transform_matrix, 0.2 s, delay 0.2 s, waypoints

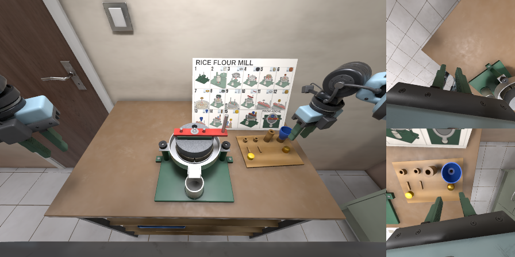R 497 -371 106, 0 0 -100, 23 -97 0, 40. L 372 335 202, 0 0 -100, 52 -86 0, 24. Base. Head 0 47. Camera 182 0 478, 68 0 -73, 0 -100 0
right matrix: 0.973 0.232 -0.002 0.497 0.232 -0.973 -0.004 -0.371 -0.003 0.003 -1.000 0.106; gripper: 0.040
left matrix: 0.856 0.517 0.001 0.372 0.517 -0.856 0.005 0.335 0.003 -0.004 -1.000 0.202; gripper: 0.024
base: 0.000 0.000 0.000
head: 0.000 0.819

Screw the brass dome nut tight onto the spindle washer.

right matrix: 0.972 0.234 0.000 0.497 0.234 -0.972 -0.004 -0.371 -0.001 0.004 -1.000 0.099
left matrix: 0.856 0.516 0.000 0.372 0.516 -0.856 0.005 0.335 0.003 -0.004 -1.000 0.202
head: -0.001 0.816
